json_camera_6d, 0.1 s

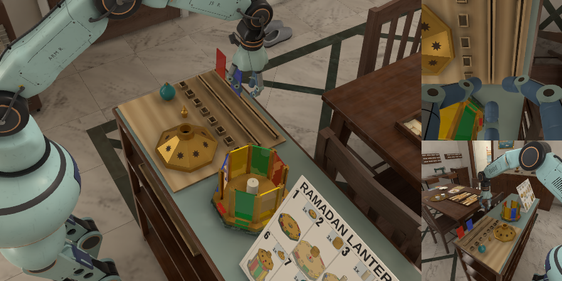R 106 -149 1306, 0 68 74, 100 -1 1, 30, tips 0 -23 147, 20 11 147, -20 12 146. Base. Camera 1052, -1 -67 -74
{"arm": {"position": [0.106, -0.149, 1.306], "rotation": [-0.011, -0.736, 0.677, 1.000, -0.009, 0.007], "gripper": 0.030, "thumb": [0.000, -0.023, 0.147], "index": [0.020, 0.011, 0.147], "middle": [-0.020, 0.012, 0.146]}, "base": [0.000, 0.000, 0.000]}

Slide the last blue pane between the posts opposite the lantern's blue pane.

{"arm": {"position": [0.099, -0.192, 1.351], "rotation": [-0.253, -0.716, 0.651, 0.968, -0.190, 0.166], "gripper": 0.030, "thumb": [0.000, -0.023, 0.147], "index": [0.019, 0.011, 0.146], "middle": [-0.020, 0.012, 0.146]}, "base": [0.000, 0.000, 0.000]}
